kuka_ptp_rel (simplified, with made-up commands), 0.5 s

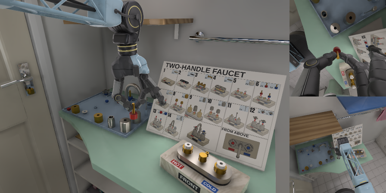R joints -1 10 -3 91 0 76 26, 663 -22 978, 6 -2 -100, 88 -47 6, 4, tips 0 -15 175, 30 100 175, 0 12 178, -30 99 175. Torso joints 172. Camera 249 -393 1250, 72 56 -40, 61 -79 -1

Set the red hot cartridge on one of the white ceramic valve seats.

PTP_REL {A1 8.85, A2 1.70, A3 -3.41, A4 -2.60, A5 2.18, A6 0.54, A7 -22.42}
GRIP(0.0)
